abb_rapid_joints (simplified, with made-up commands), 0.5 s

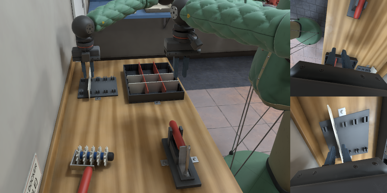R joints 104 5 -110 63 -69 80 -48, 935 119 930, 0 0 -100, -98 -19 0, 20. L joints -39 116 54 129 112 -86 -21, 562 319 1044, 0 0 -100, 98 20 0, 20. Torso joints 541. Camera 644 1129 1436, 4 -86 -52, -100 -5 1
T_ROB_R: MoveAbsJ [104.4,5.5,-109.9,62.5,-68.7,80.4,-48.4], v10, fine, tool0;
T_ROB_R: g_MoveTo 20.3;
T_ROB_L: MoveAbsJ [-39.4,115.8,53.6,129.2,111.7,-86.0,-21.3], v10, fine, tool0;
T_ROB_L: g_MoveTo 19.6;
Set_torso [541.2];

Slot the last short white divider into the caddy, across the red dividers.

T_ROB_R: MoveAbsJ [102.0,5.7,-110.6,63.3,-70.3,77.8,-47.6], v100, fine, tool0;
T_ROB_R: g_MoveTo 0.3;
